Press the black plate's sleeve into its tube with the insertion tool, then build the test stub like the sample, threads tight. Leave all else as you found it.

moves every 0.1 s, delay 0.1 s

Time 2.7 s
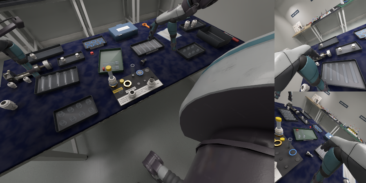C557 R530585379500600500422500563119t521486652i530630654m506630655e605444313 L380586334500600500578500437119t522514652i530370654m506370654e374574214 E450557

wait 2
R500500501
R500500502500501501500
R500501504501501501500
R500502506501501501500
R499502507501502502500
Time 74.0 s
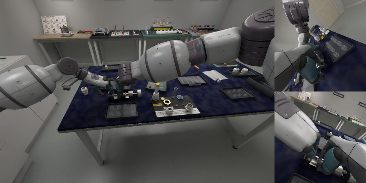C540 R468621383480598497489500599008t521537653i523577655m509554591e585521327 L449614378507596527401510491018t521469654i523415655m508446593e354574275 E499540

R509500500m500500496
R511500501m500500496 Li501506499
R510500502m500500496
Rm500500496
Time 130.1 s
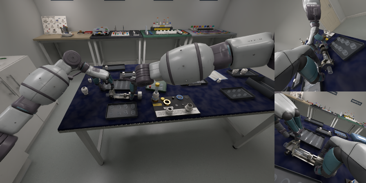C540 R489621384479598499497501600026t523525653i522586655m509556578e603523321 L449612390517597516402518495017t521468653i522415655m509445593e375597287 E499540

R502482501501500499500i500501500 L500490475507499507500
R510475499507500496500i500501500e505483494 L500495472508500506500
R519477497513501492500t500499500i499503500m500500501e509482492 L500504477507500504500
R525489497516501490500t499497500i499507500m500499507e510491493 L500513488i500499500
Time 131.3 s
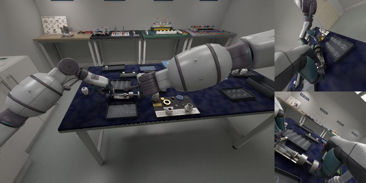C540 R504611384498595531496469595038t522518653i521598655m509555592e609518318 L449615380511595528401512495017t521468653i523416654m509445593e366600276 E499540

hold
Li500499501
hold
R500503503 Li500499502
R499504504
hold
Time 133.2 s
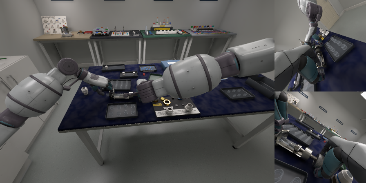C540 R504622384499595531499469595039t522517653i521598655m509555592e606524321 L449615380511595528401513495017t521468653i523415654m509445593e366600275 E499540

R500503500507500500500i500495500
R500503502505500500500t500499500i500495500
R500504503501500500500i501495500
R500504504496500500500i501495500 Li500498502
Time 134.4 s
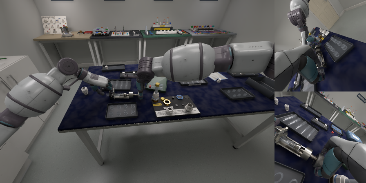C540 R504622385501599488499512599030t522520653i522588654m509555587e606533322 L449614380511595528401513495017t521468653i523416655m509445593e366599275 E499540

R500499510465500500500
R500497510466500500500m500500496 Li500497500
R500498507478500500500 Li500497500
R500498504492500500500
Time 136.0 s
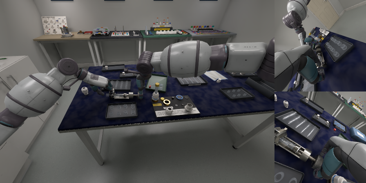C540 R504621386501597475499525597038t522515653i522592655m509555579e606532322 L449615380511595528401513495017t521468653i522415655m509445593e365599276 E499540

R500506495532500500500t501505499e512517495
R500506496530500500500e506523498
R498506498519500501500t500506500e502516500 Li500497500
hold
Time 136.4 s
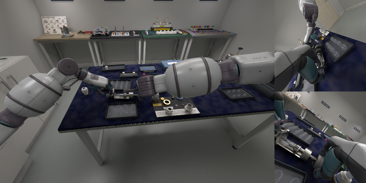C540 R504621384500596528498472596038t523515653i521593655m509555579e612537319 L449615380511595528401513495017t521468653i522415655m509445593e365599275 E499540

R499504503501500500500t500505500
Rt500505500 Li500498501
R500503503501500500500t499503501i501496500m500500514
R500503502502500500500t499501501i501493500
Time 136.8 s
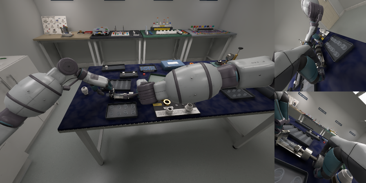C540 R504621384499594534499466594037t522516653i521593655m509555579e612538319 L449614380511595528401513495018t521468653i522415654m509445593e365599275 E499540

R500504502503500500500t499501500i501493499
R500504502504500500500i501493500
R500505502504500500500t500507499i501493499m499500500 Li500499502
R500505502501500500500t501521498i502482496m500500496
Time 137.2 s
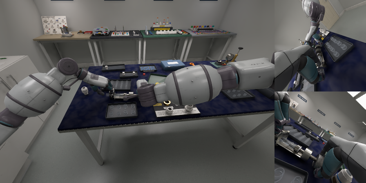C540 R504621384499592538499462592035t522515653i522587655m509554593e612539319 L449614380511595528401513495018t521468653i522415654m509445593e365599275 E499540

R500505503497500499500t502533494i504472491
R500504505492500499500t502535493i505468489m500500496
R500503506486500500500t503537492i506467489m500500496
R500502508477500500500m500500496e501498499
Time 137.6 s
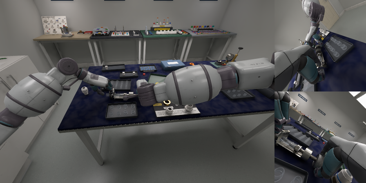C540 R504621384499594534498466594032t522518653i522586655m509555589e612538319 L449614380511595528401513495017t521468653i522416655m509445593e365599276 E499540

R500501509469500499500m500500496e499509501 Li501499500
R500502510465500500500t502536492i504466488m500500496e491506505
R499502510465500500500
R499502509465500500500m500500496
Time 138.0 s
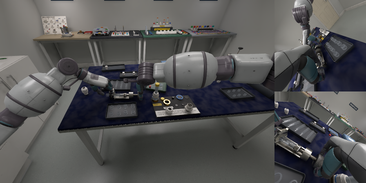C540 R504621385501600494499506600031t523518653i524586655m509555584e610540320 L449615380511595528401513495017t521468653i523416655m509445593e365599275 E499540

R500502510465500500500
R500500510465500500500
R500497509467500500500m500501498
R500497507478500500500e468506511
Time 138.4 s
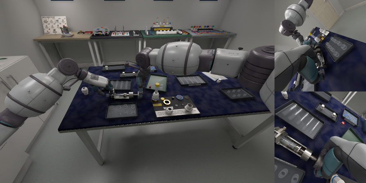C540 R504622386501583444498556583031t522518653i522586655m509555580e596543326 L449615380511595528401513495017t521468653i523416655m509445593e365599275 E499540

hold
hold
Li500497501
R501500503499500500500t501528495i505472492
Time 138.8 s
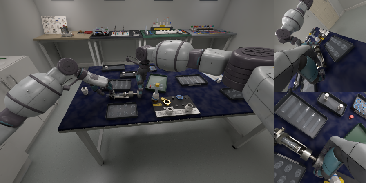C540 R504620386501571430498570571032t523519653i522586655m509556579e588545329 L449615380511595528401513495017t521468653i523417654m509445593e366599275 E499540

R501500503498500500500t500511499i501489498
R501500503498500500500t500499500i500499500
R501502501511500500500i499500500 Li500497502
R501504498527500499500t500498500 Li500497502
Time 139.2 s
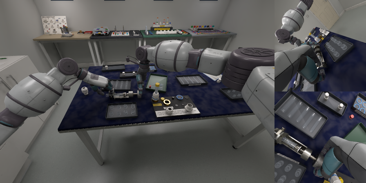C540 R504620386501570428498572570033t523519654i522589656m509556579e588545329 L449615380511595528401513495017t521468653i523416654m509445593e366599275 E499540

R501503494536500499500t500498500i500500499
R500504493538500500500t500498500i500503500e542485482
R499504493537500501500t500498500i499504500e533484484
R499504494535500501500e523491488
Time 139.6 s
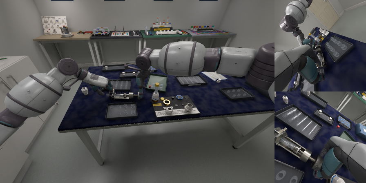C540 R504621386502595469499531595038t523513653i522588655m509556579e604539323 L449614380511595528401513495017t521468653i522415655m509445593e365599276 E499540

R500504494533500501500e517503491
R500507494532499500500e512515494
R499506495529499500500e508521496
R498504498518500501500t501502499e504516498 Li501499500
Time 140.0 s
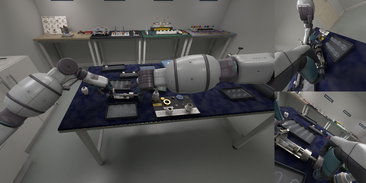C540 R504621384500598518498482598042t523512653i522591655m509556579e612539319 L449614380511595528401513495018t521468653i522415655m509445593e365599276 E499540

Re500506500
Rt500502500m500500501
hold
R500504502501500500500t499503500i501495499m500499514
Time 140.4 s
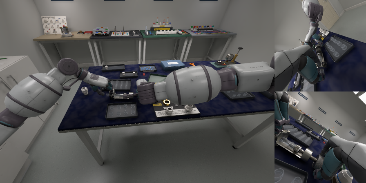C540 R504621384499594534499466594041t523512653i522591655m509556579e613542318 L449615380511595528401513495018t521468653i523415654m509445593e365599275 E499540

R500504502503500500500i501493499
R501504502504500500500t499502500i501494500 Li501500501
R501505502504500500500i500496500
R501505502504500499500i500496500
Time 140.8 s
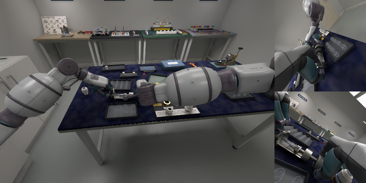C540 R504621384499593537498463593037t522513653i523586655m509554592e613543318 L449615380511595528401513495018t521468653i522415655m509445593e365599276 E499540

R501505503501500499500t499504501i500499500
R500506504496500500500t499517499i502487497m500500498 Li501501501
R501505505492500500500t500529496i504476492m500499496
R501504507486500499500t501536493i505468489
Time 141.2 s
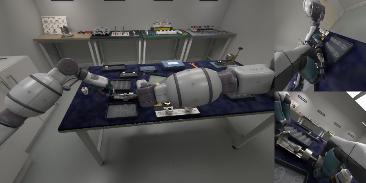C540 R504621384499593537498463593035t522514653i523584655m509555592e614544318 L449615380511595528401513495018t521468653i522415655m509445593e366599276 E499540

R500502509476500499500t501535493i505469489m500500496e498499501
R501501510468500499500t501536493i505468489m500500496e496510502
R501501510465500500500m500500496
R501501510464500500500m500500496
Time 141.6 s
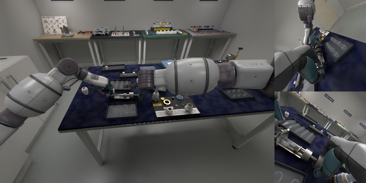C540 R504622385501600505498495600033t522516653i523583654m509554587e613544319 L449615380511595528401513495018t521468653i522415655m509445593e366599275 E499540

R500501511464500500500
R500501511464501500500m500500496
R501499511464501500500 Li501501500
R501496509467500500500m500501497e456508516 Li501501500
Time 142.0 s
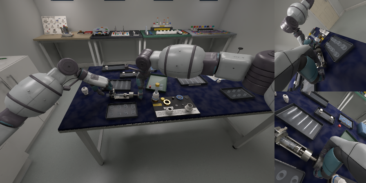C540 R504622385501589454499546589032t522516653i523584655m509554582e601546324 L449615380511595528401513495017t521468653i522415655m509445593e366599275 E499540

R501496507480499500500e472503509
hold
Li501500501
R502499503499500500500
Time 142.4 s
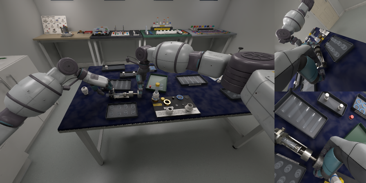C540 R504620386501571430498570571032t523517654i522585655m509555579e589548328 L449614380511595528401513495017t521468653i523416654m509445593e366599275 E499540

hold
hold
R502499503498500500500t500524496i504476493
Rt500507500i501493499 Li501499502
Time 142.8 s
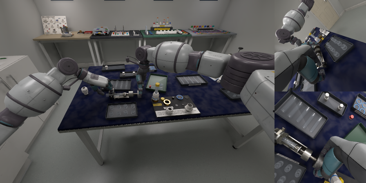C540 R504620386501571429498571571032t523517654i522585655m509555579e588548328 L449614380511595528401513495017t521468653i523417654m509445593e366599275 E499540

R502501501512500499500t500499500i500501500
R502503498528500499500
R502501495536500500500t500499500e547483482 Li501499501
R500502493538500501500t500499500i500500499
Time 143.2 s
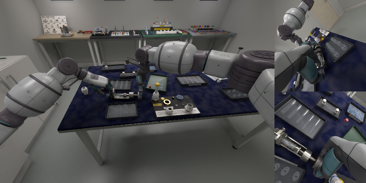C540 R504621386502583444499556583035t523516654i522587655m509555579e596546326 L449614380511595528401513495017t521468653i522416656m509445593e366599275 E499540

R499502494537500501500t500497500i499503500e533491484 Li501499500
R499503494535500501500i499504500e525494487
R499503494533499500500t500498499e516504491
R499505494533499500500e512516493
